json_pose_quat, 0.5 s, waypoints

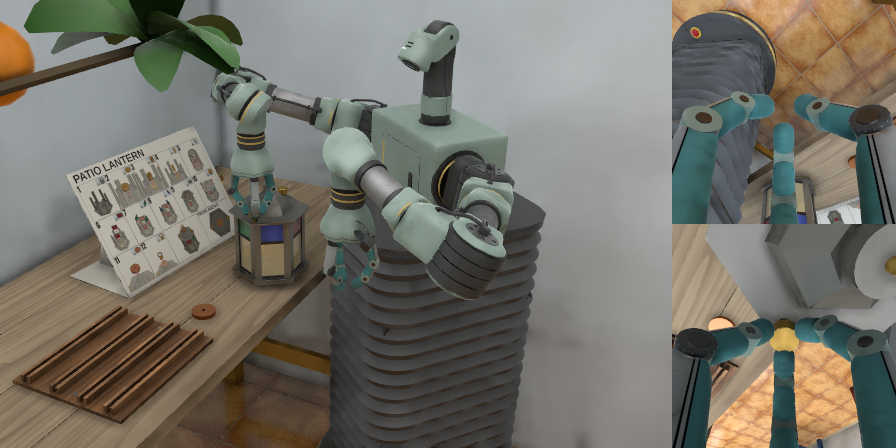R 378 -153 190, 0 0 -100, -73 69 0, 18, tips 0 -17 146, 15 9 146, -14 8 145. L 337 236 209, 0 -1 -100, 90 44 0, 19, tips 0 18 146, 15 -9 146, -14 -9 147. Base. Camera 831 1256 854, -38 -82 -43, -91 41 1
{"right": {"position": [0.378, -0.153, 0.190], "rotation": [0.001, -0.396, 0.918, 0.001], "gripper": 0.018, "thumb": [0.000, -0.017, 0.146], "index": [0.015, 0.009, 0.146], "middle": [-0.014, 0.008, 0.145]}, "left": {"position": [0.337, 0.236, 0.209], "rotation": [0.002, 0.529, 0.849, -0.002], "gripper": 0.019, "thumb": [0.000, 0.018, 0.146], "index": [0.015, -0.009, 0.146], "middle": [-0.014, -0.009, 0.147]}, "base": [0.000, 0.000, 0.000]}

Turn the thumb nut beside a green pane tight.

{"right": {"position": [0.378, -0.155, 0.193], "rotation": [0.000, -0.457, 0.889, 0.001], "gripper": 0.006, "thumb": [0.000, -0.015, 0.145], "index": [0.010, 0.006, 0.144], "middle": [-0.009, 0.005, 0.144]}, "left": {"position": [0.337, 0.235, 0.209], "middle": [-0.014, -0.008, 0.146]}}
